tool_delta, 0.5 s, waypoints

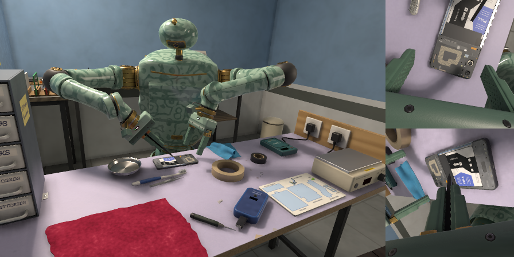R -103 346 767, 70 70 16, -68 72 -16, 5. L 19 360 794, -31 93 -20, -50 2 87, 88. Base. Camera 419, 2 34 94, 100 -5 0

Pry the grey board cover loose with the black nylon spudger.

R500497504500500500495 L501508517494499514500
